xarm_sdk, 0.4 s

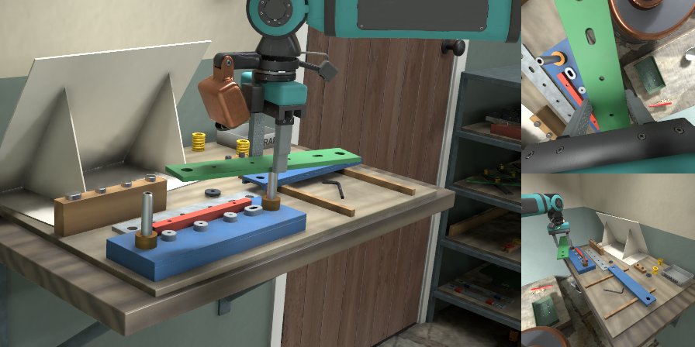R 311 414 166, 0 0 -100, -99 -15 0, 56. Base. Camera -734 896 493, 87 -39 -29, -39 -92 7
arm.set_servo_cartesian([311.3, 414.5, 165.9, -179.9, -0.1, -81.1])
arm.set_gripper_position(432)
base.move(0.0, 0.0, 0.0)

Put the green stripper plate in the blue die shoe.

arm.set_servo_cartesian([294.3, 436.9, 155.8, -180.0, 0.0, -66.8])
arm.set_gripper_position(354)
base.move(0.0, -0.1, 0.0)
